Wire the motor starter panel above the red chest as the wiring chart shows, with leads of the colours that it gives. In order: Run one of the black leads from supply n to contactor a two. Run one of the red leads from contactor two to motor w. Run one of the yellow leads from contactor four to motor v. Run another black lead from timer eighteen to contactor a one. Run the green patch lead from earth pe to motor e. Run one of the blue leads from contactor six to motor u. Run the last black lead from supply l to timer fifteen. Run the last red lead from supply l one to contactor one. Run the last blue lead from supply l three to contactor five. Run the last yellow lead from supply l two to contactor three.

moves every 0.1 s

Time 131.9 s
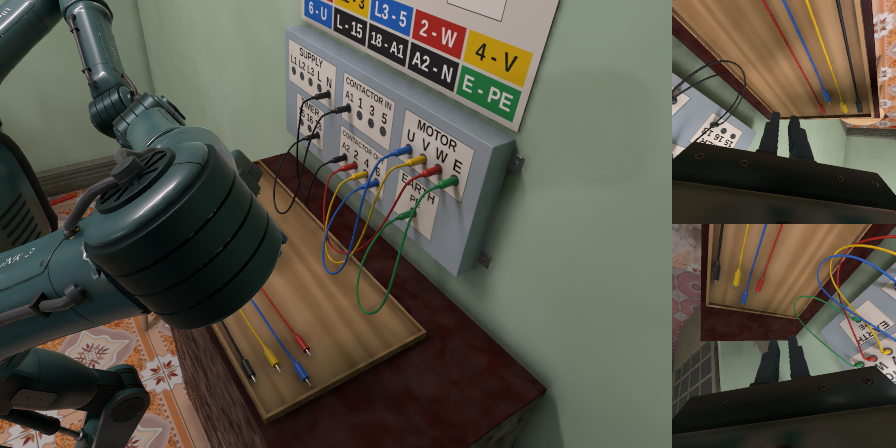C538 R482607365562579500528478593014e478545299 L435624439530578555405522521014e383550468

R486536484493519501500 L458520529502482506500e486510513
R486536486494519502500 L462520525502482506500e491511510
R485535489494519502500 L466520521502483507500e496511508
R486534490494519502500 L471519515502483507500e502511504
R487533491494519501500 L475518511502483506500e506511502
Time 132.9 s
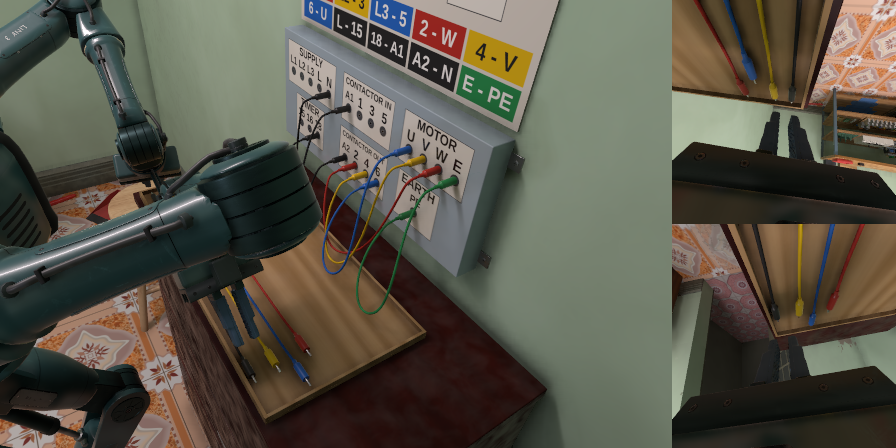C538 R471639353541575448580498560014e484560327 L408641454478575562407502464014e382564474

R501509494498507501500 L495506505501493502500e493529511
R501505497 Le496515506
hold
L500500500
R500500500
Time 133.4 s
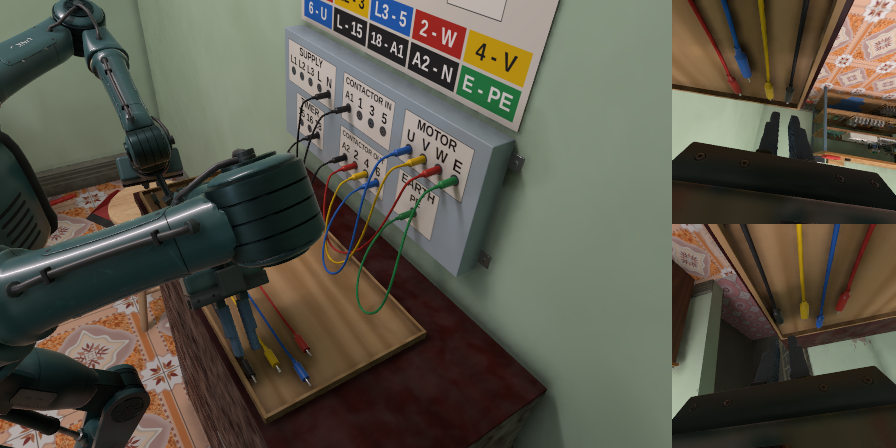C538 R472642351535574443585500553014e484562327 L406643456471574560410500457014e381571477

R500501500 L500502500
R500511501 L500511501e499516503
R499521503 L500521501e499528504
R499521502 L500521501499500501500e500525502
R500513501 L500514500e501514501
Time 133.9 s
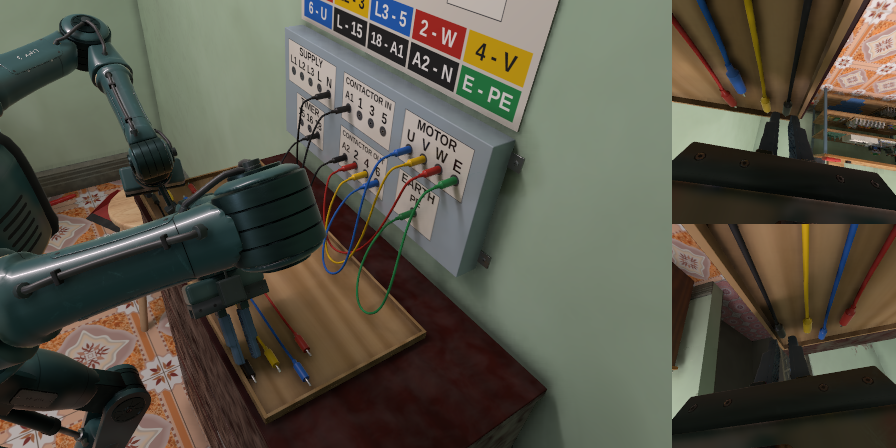C538 R472649352535574443585501553014e485566330 L407649456471574560410500457014e380580478

R502506501 L500509500e500509501
R504503503 L500508500e499510501
R505502503 L499506500e500506500
R506500503 Le500501500
R503501501 L500500500
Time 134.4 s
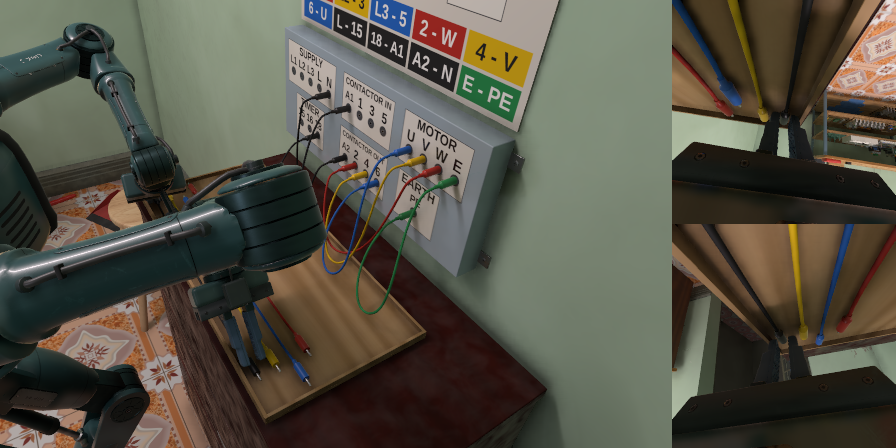C538 R473650353535574443585500553014e485566331 L406652456471575560410499457014e380583478

R499502500
R499504500
R500506500
L500500500
hold
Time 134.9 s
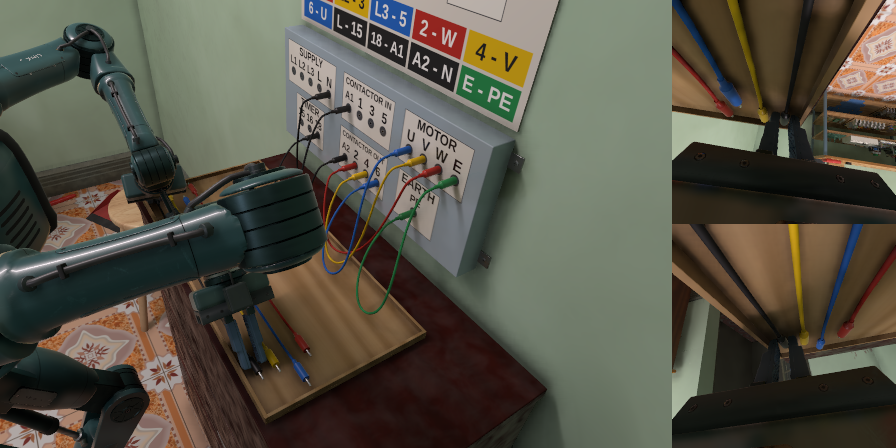C538 R473652353535574443585500553014e485568332 L406652456471575560410499457014e380583478

hold
R500500500500500500486 L500500500500500500486
hold
hold
hold
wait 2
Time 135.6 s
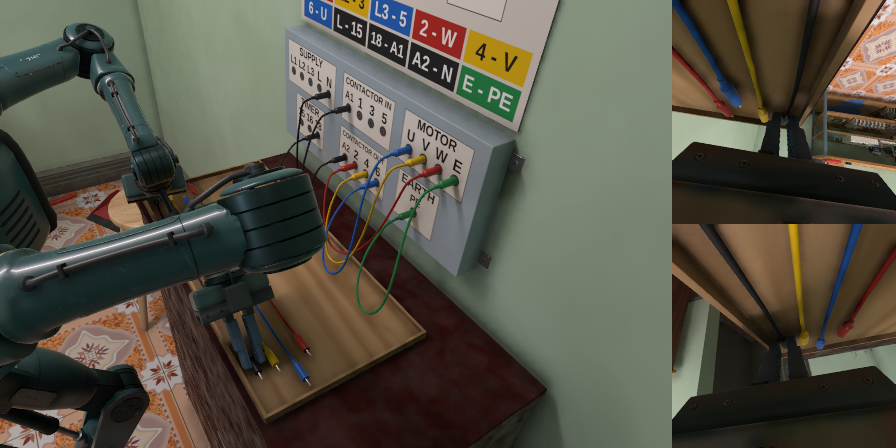C538 R473652353535574443585500553011e485568332 L406653456471575560410499457011e380583478

R499496500 L501495499
R498489501501499500500 L501489498500501499500
R497477503502496499500 L502478496500504498500e500477499
R497467506502492499500 L503468495500507498500e501461496
R496460508504488499500 L505460494499511497500e495455496
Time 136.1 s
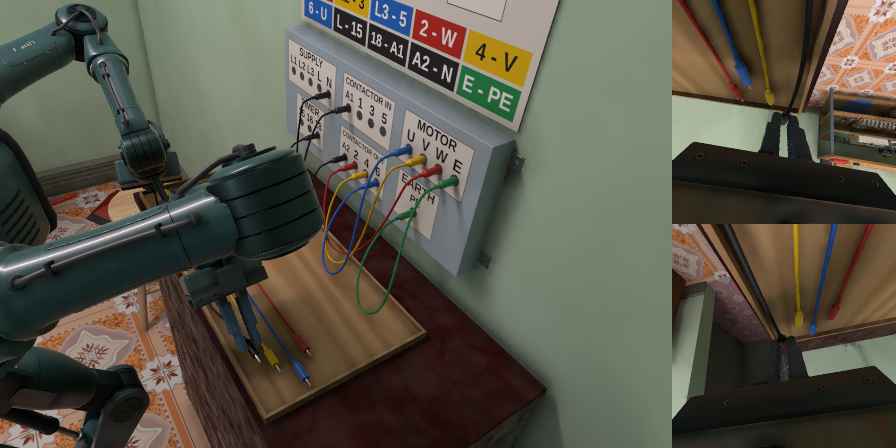C538 R472642355540576448580498559011e484562330 L408642454477575562407502464011e380574477

R496458510505485499500 L506457494498514495500e486456496
R497458514505483499500 L508459497498515494500e479459497
R499460518505482499500 L510464502498516495500e473470500
R501464525506482498500 L512471508498517495500e468484504
R503468532506482498500 L515477512498517494500
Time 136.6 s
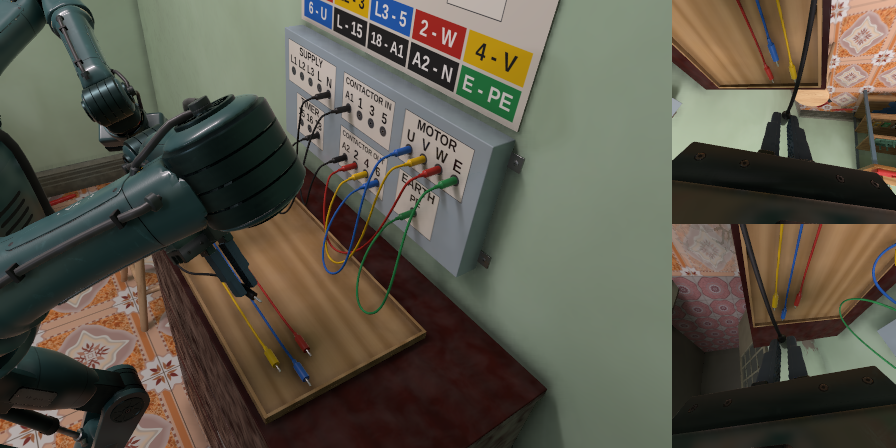C538 R471621364555579472558489581011e480548323 L413623455503579562401511492011e369557477

R503471539505483498500 L518483514498516494500
R502473545506483499500 L520487515499515495500
R501475549506483499500 L522489515499515495500
R500476551505484498500 L523490514499515495500
R499477552505485498500 L523490513499514495500
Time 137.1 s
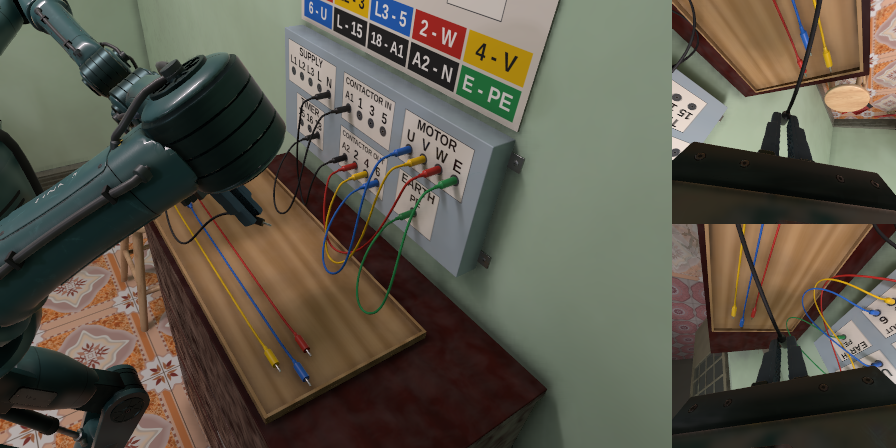C538 R471607389562578496532480593011e476543328 L423617463527579556404520518011e354559480

R498478553505486499500e489493519 L523491512499513495500
R498479553505486499500 L524492510498512495500
R497479554505486498500 L524493509498512495500
R497481554505486498500 L524493509498513495500
R496483555505485499500 L524493508499514495500
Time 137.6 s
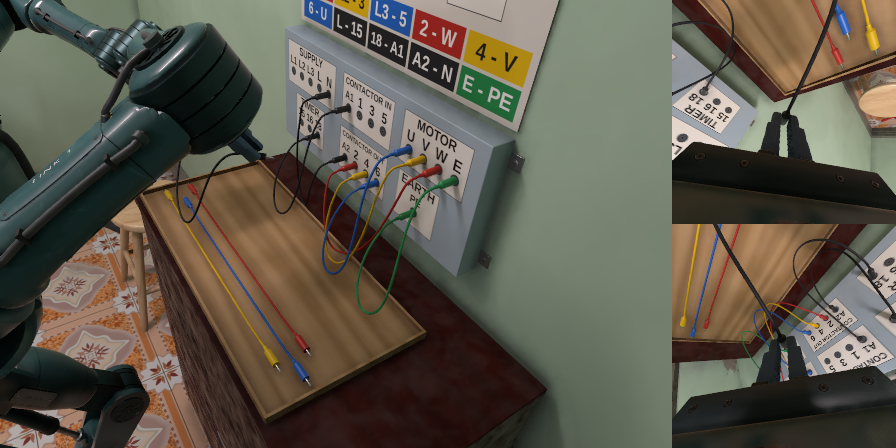C538 R469596416562577518507472596011e470541340 L436613468545577545412528539011e347563481

R495486555506485499500 L525495507499514495500
R495489556506484499500 L525497506498514495500
R496492556506483498500 L526501505498515495500
R497495555506482498500 L527505505498515494500
R501498551507482498500 L528510506498516494500
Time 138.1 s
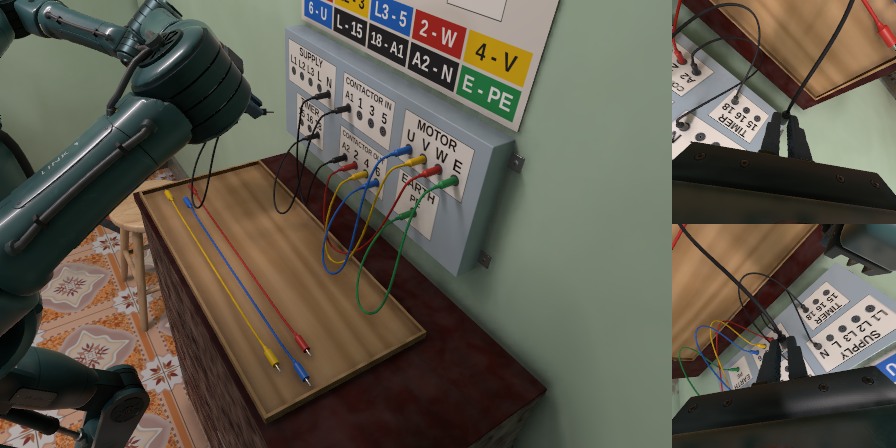C538 R466592442556573540482464591011e465545351 L448613471560574531426536557011e346567482

R506500546507482499500 L529512507498516494500e503507502
R513502539506482499500 L530514509498516494500
R518502533506483499500 L531513510498515494500
R524502526505486499500 L531512514499513496500
R527501521504490499500 L530508516499509497500
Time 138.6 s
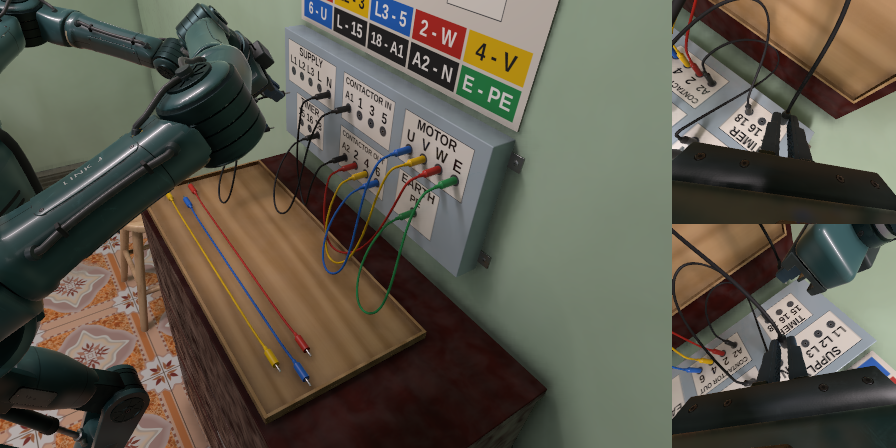C538 R472591462542567562456456578011e468554355 L464619476573568511448544573011e350571483

R527501517 L528504516
R525501515501498500500 L524502515500502499500e521499498
R518501512 L518500511e516498498
R513500507 L512500508e512498498
R506500503 L506500504
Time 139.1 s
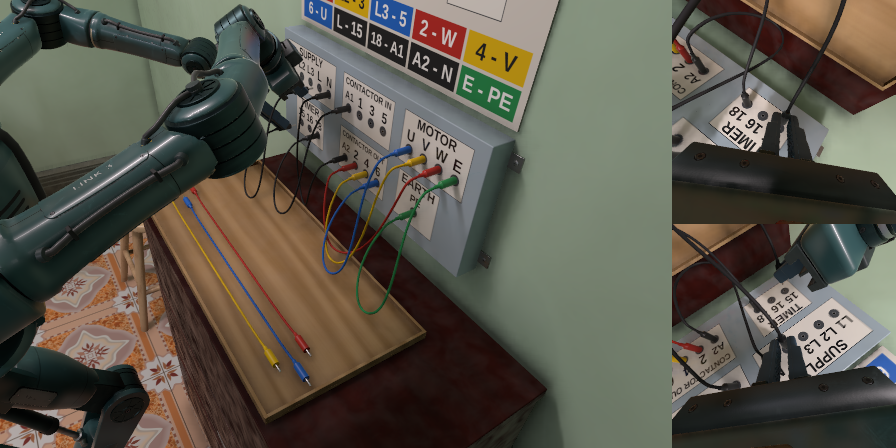C538 R484592469539565565452454575011e468559358 L475620484574567507452546575011e360571483

hold
hold
hold
hold
hold
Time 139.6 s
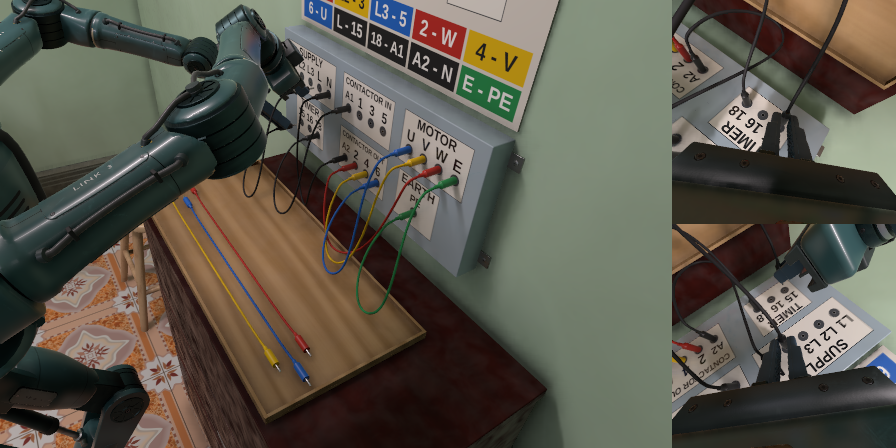C538 R484592469539565565452454575011e468559359 L475620484574567507452546575011e360571482

hold
R501500501 L501499501
R502501502 L502499501
R503502502 L503499501
R503501502 L503499502
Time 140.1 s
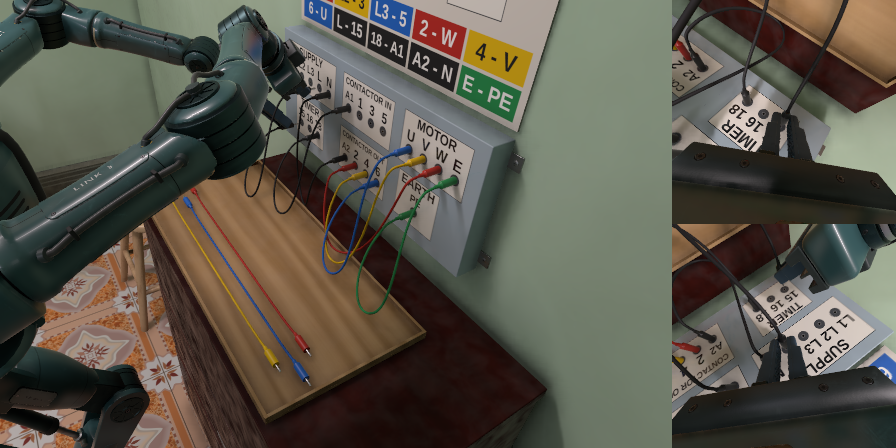C538 R485592470539565565452454575011e468560359 L476620484574567507452545575011e361571482

R504500502 L504499503
R504500503499500500500 L505500503
R505501503 L505500503
R505500503 L504500502
R505500502 L504499502
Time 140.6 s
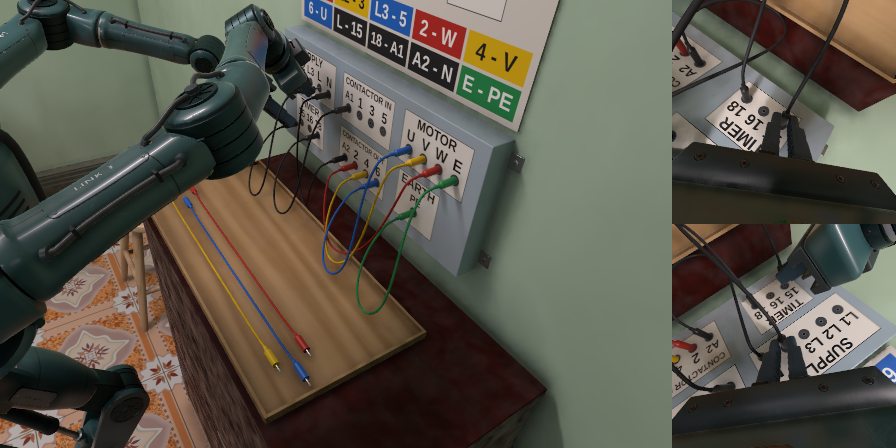C538 R487592471539566564452455575011e467561361 L478619485574567507452546575011e363571482

R505499502 L505499503
R507499502501500500500 L506500504
R508500503 L506499504
R510500503 L506499505
R510500502 L506499505501499499500
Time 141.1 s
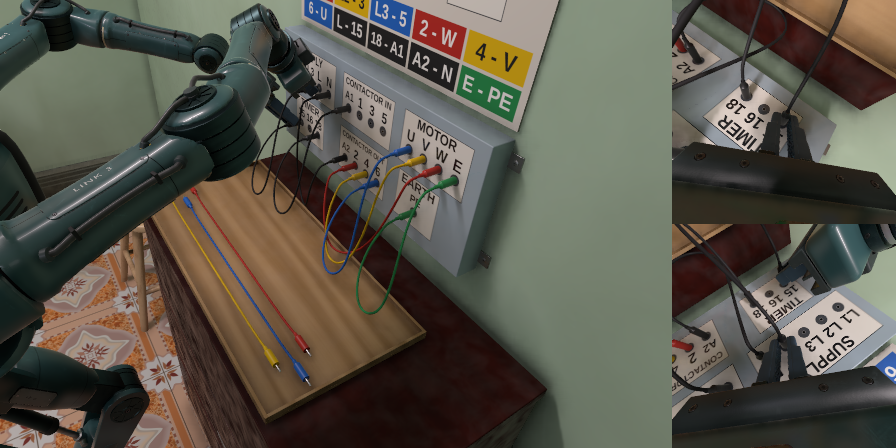C538 R488592472537566565452455575011e466562362 L480619486574567506452545575011e365571482

R511500503 L508499506
R513500503 L509499507
R513500504 L509499507
R513500504
R510500503 L505499504
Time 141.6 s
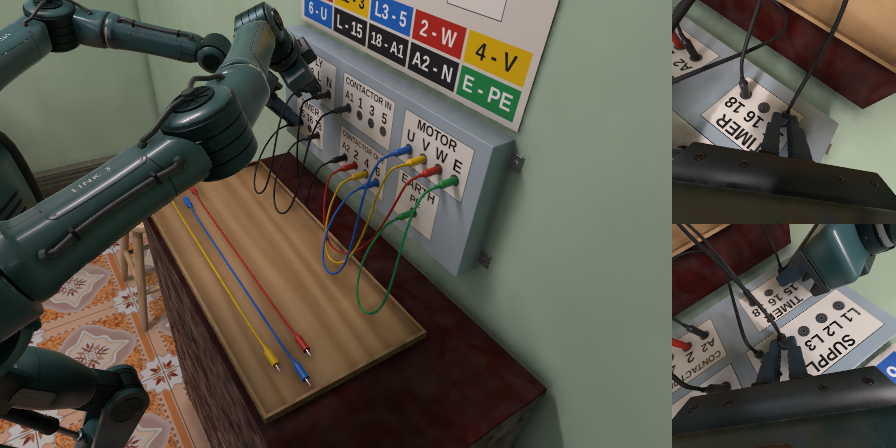C538 R489592473537567564452455575011e466563363 L481619487573568507452545575011e367572481

R507500502 L503499503
R504500501 L502500501
R502500501 L500500500
R500500500 L499500499
R499500500 L498500499
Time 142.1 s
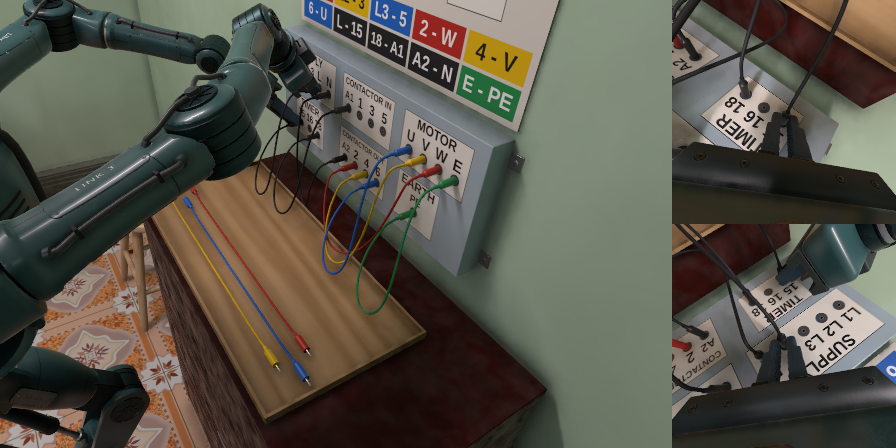C538 R489592473538566565452454575011e466562362 L481619487574566508452545575011e366572482

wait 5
R498500499
hold
hold
hold
R500500500
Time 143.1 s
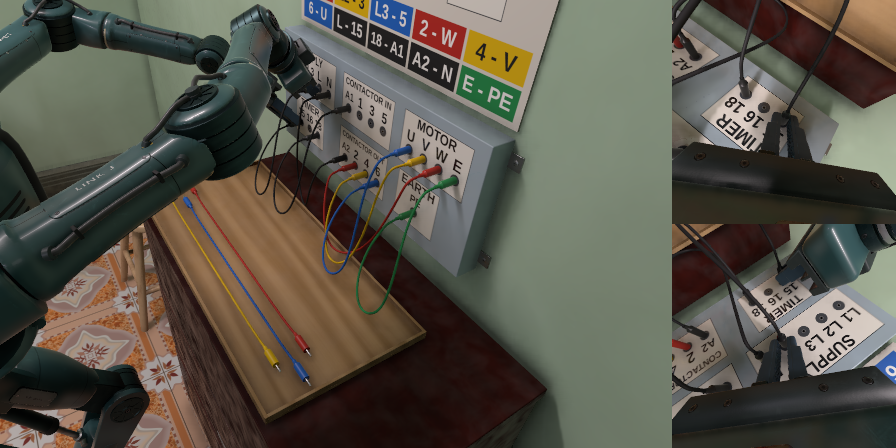C538 R489592472539566565452455575011e466562362 L481619487575566508452545575011e365572482

R502500500
R504500500500500499500
R507500501
R509499501
R511499502
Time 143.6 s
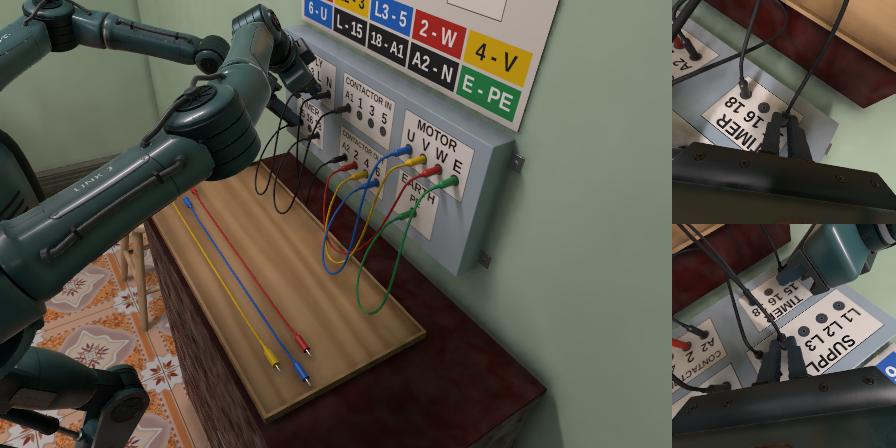C538 R489592473538566565451455575011e466562362 L481619487575566508452545575011e365572482

R512499503
R513500503
R510499502
R508499501
R505499500
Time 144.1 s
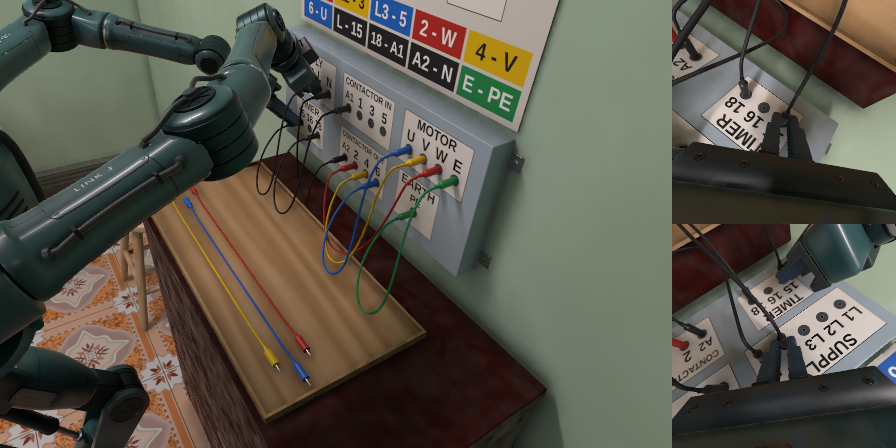C538 R490592473537567565451455575011e465563363 L481619487575566508452545575011e365572482

R503499500
R500499499
R498499499
R496499498
hold
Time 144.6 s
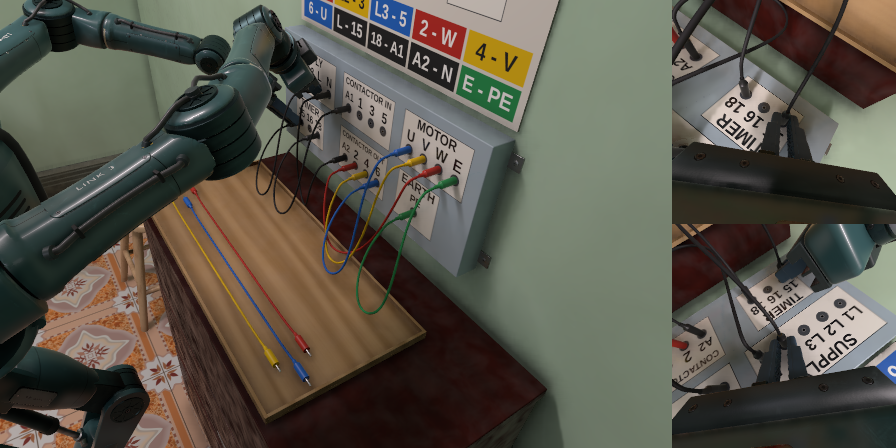C538 R490592473540565565452455575011e466562362 L481619487575566508452545575011e365572482

hold
R497499498500499500510 L499500499500500501510
R497499499500499500506 L500500500500500501506
hold
hold
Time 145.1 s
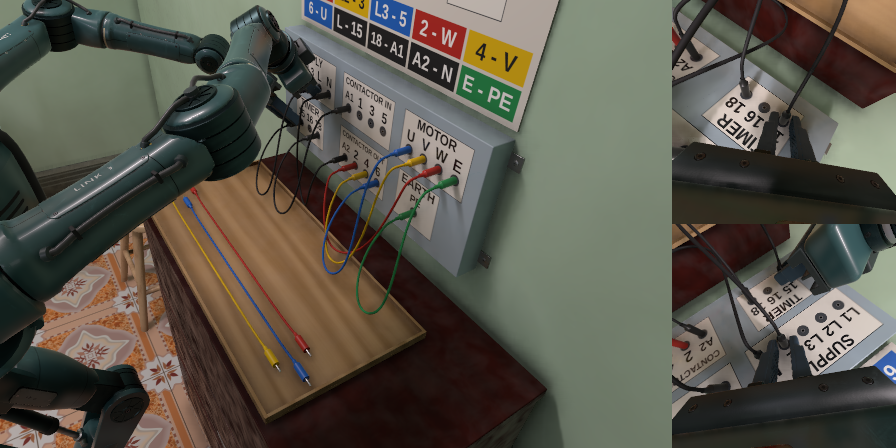C538 R489592473539565565451455574017e466562362 L480619487574567508452545575017e365572482

hold
hold
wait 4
R501500500
hold
R501500500
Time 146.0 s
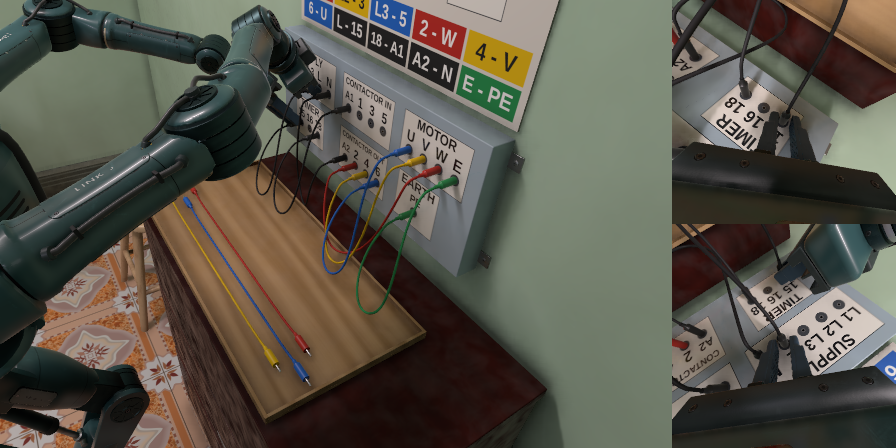C538 R489592473539565565451455574017e466562362 L481619487574567508452545575017e365572482

hold
hold
R498498497 L497497500
R495494493 L492494498
R488490487 L483490494
R480489482 L475488490e474493503
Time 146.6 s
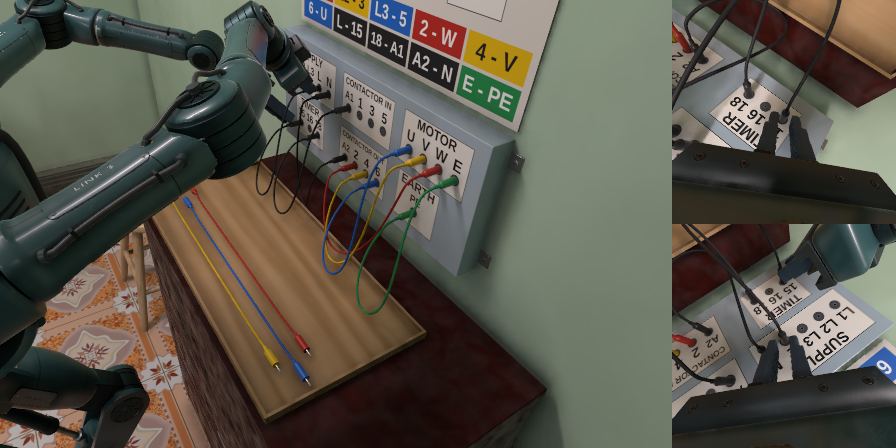C538 R486590469539565565451455574017e468560359 L476616485574567508452545575017e362571482

R470490477500501501500 L465489484e466493503
R462491474 L459490477500499500500e461496502
R457492472498504501500 L456491473500497501500e460501501
R456493471497507501500e491474491 L455493473500493502500e465501499
R459494468496511501500 L456494475500489504500
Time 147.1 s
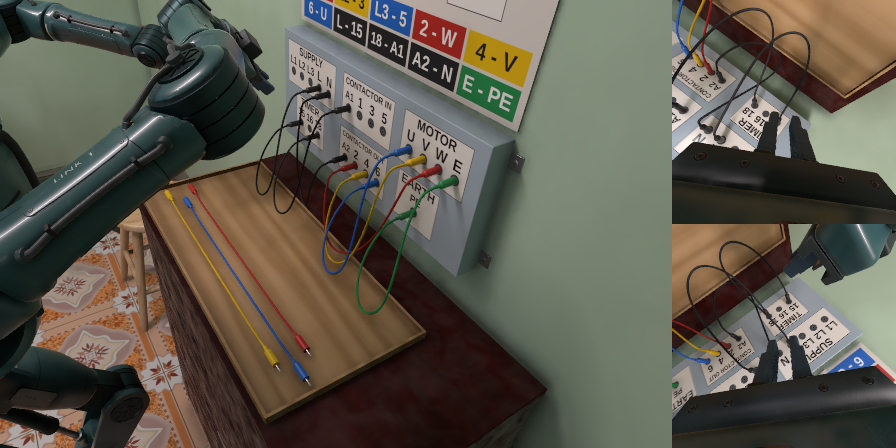C538 R466585455543566561457456579017e469549351 L454612473572568513446544572017e343569483

R465497463495515501500 L457497477501485505500
R476501459494517502500 L461499483501483506500
R487506455493518502500 L467503489501482506500
R501511453493519502500 L476506495501482507500
R511515452494519502500 L483508499502482507500e516488500
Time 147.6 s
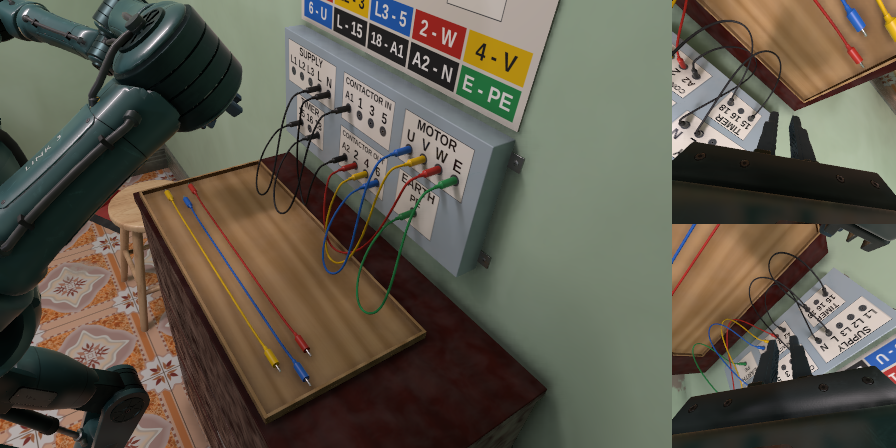C538 R459588432557573539484464592017e465539347 L437613466558574534423536552017e338569482

R518518452494518502500 L488509503502482506500e521487499
R521521451494517502500 L490511503502482506500
R522523451494517502500 L491513502501483506500
R522525452494516502500 L491514502501484505500
R521526453494516501500 L492514501501485505500
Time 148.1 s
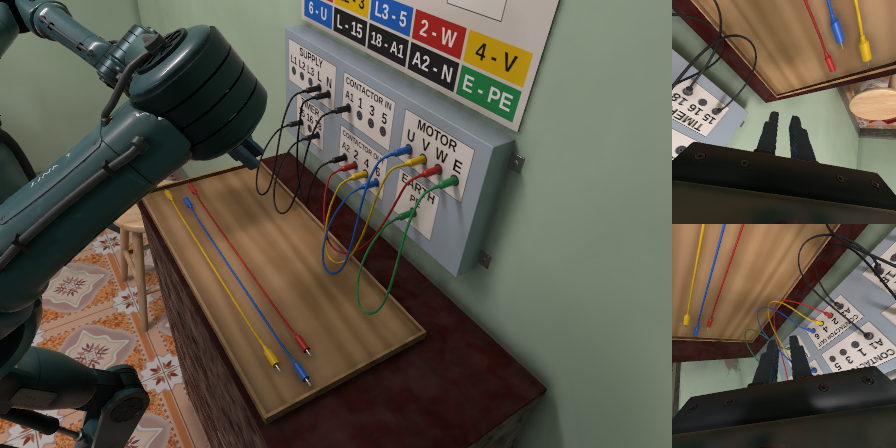C538 R469598410562577516510472595017e471540337 L432618467539578550408528529017e349564482

R520527453494516501500e511506481 L492515500501485505500
R520529454495515502500e510507482 L493515500501485505500
R519530455495515502500e512510482 L493516499501485505500
R518531457494516501500 L494517497501484506500
R517532458494517501500 L495518496502484506500
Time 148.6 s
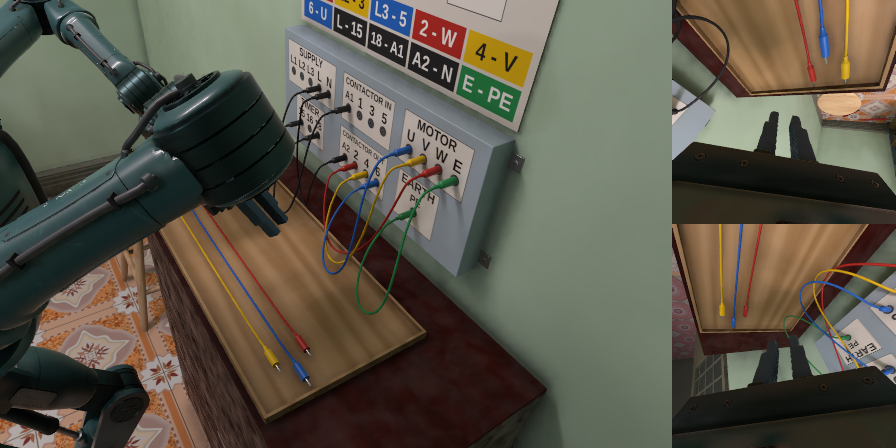C538 R480613386561578491537481591017e477545327 L429627467517579559402518503017e363563480

R515534462494518502500 L496519495502483506500e535502491
R513534466494518502500 L496519494502482506500e534503490
R510533472494518501500 L497518494501482506500
R508531477494518501500 L497517496501482506500
R506528481494518501500 L496516499501482506500
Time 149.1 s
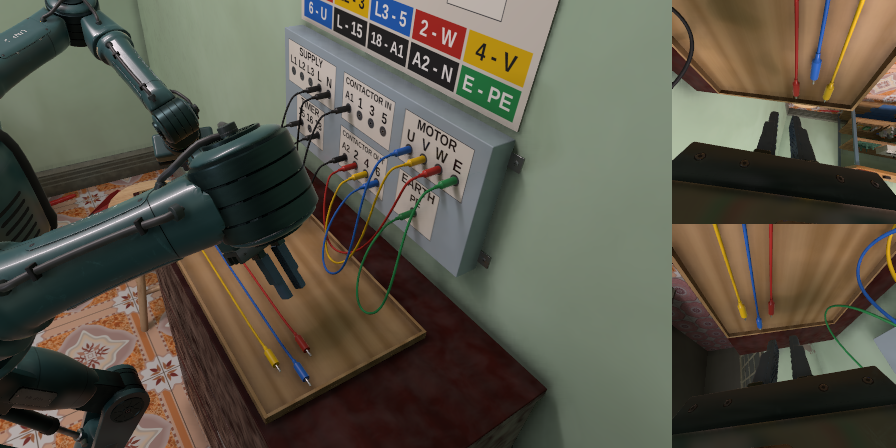C538 R487630370552578465565491576017e482555326 L427636464488578561404508472017e380566476

R505526485494518502500 L495515502501482506500
R504523489495516502500 L494512505501483505500
R504519491495514501500 L494510506502485504500
R503513493496510500500 L495507506501490503500
R502508495498507500500 L497505505500494502500
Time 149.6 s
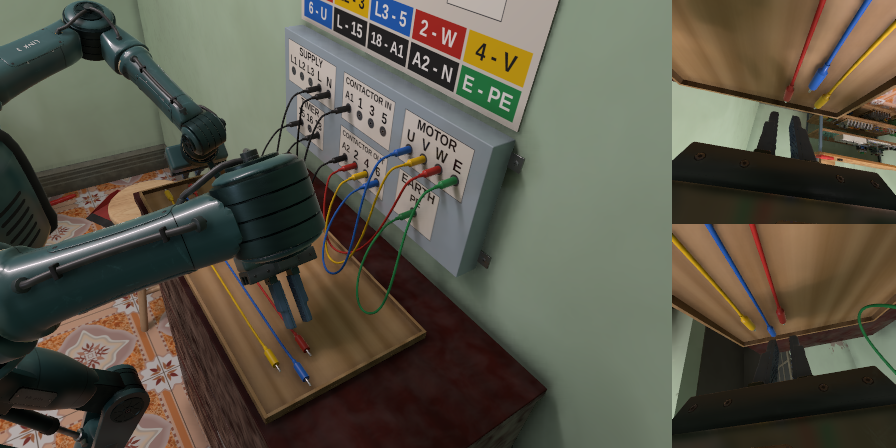C538 R490642364537574444583499555017e484564331 L424642466464575556416500446017e386572474

R501504497 L498502503500497501500
R501501499
hold
hold
R500504501 L501505500
R501510501 L501510499
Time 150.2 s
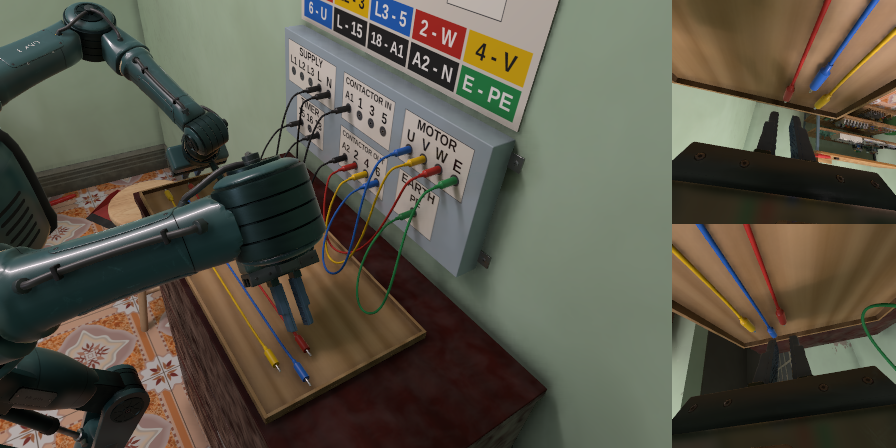C538 R490642364536574444584499554017e485565331 L424643467463574556417500445017e386573474

R502516501500499501500 L500515499500501500500e505505498
R502518501 L500517499
R501517500 L500516499
R501513500 L500513499
R501509500 L500509500
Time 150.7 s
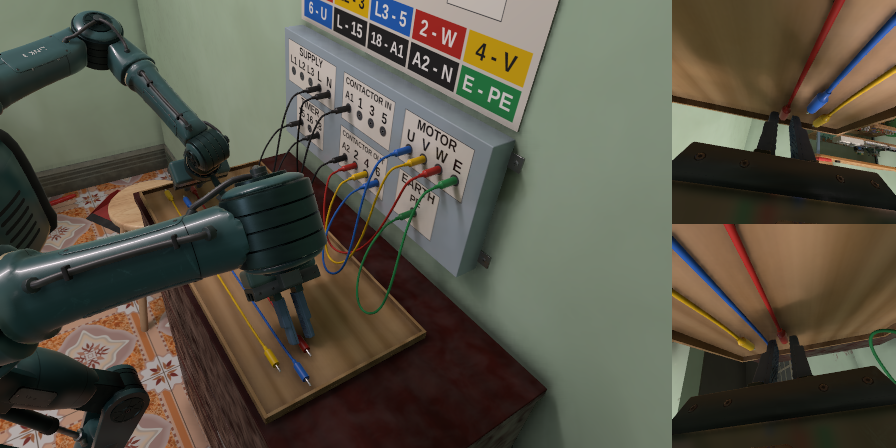C538 R491651364536574444584500554017e485570333 L424651466463574556416500446017e389576474

R500506500 L501505501
hold
L500501500
R500500500500500500483 L499500499500500500483
hold
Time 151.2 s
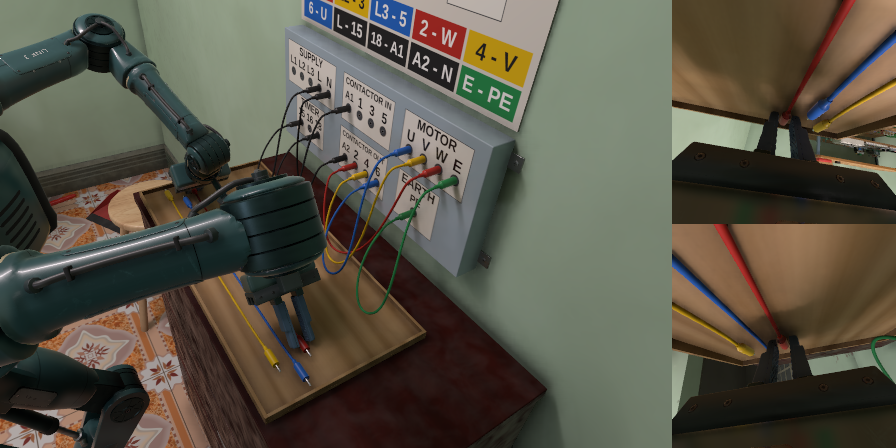C538 R491652364536575444584500554016e485571333 L424652466464574556416500446016e389577474

L500500500
hold
hold
hold
R499494501500499500500 L500495499500501500500
R499487502500498500500e498488499 L501487499500502500500
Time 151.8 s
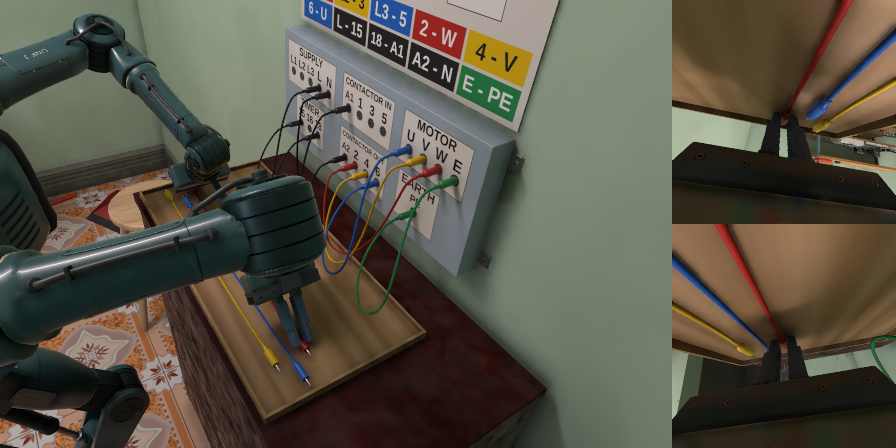C538 R491652364536574444584500554011e485570333 L424652466464574556416500446011e389577474

R498475503502495500500 L501474497500505498500
R497465504503491499500 L502464496500509497500
R497457505504487499500 L503457495499513496500e483473504
R498454507505484499500 L503454497498516495500e476470505
R499456510506482499500 L504456499498518494500e472473506
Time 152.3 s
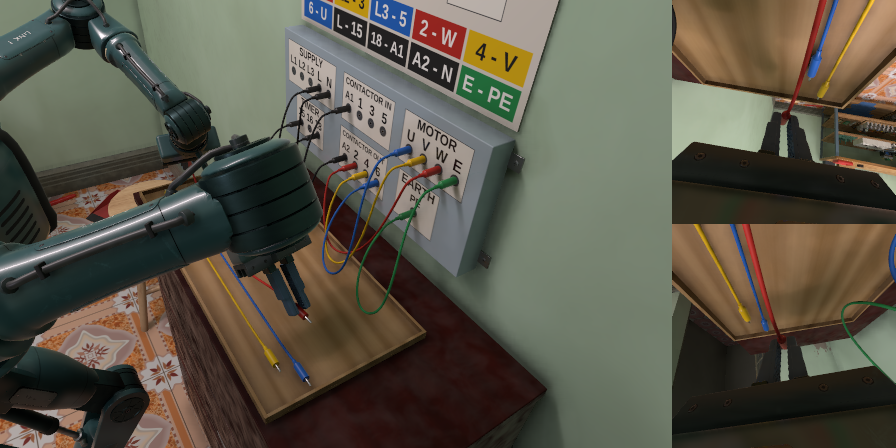C538 R489636366545577454574496567011e483557326 L425636465477576560409504459011e381565475

R499460513506481498500 L505460503499519494500e470479506
R500465519506481498500 L508465507499519494500e469485506
R500468524506482499500 L509468510499519494500e466490507
R500469530506482499500 L511470511498519494500e466493506
R499471534507481499500 L513471511499519494500
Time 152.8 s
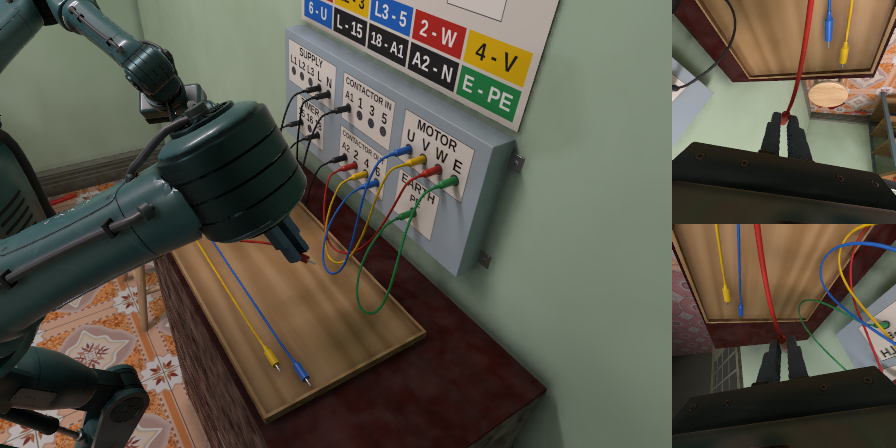C538 R489615377559579483545485588011e480547319 L429615468509579561401515496011e364558478

R498471539507481498500 L515471511499519493500
R498471542507481498500 L517471511499519493500
R497472545506481498500 L517472511498519494500
R496473546506481499500 L518474510498519494500
R495476545507481499500 L518477508499519494500
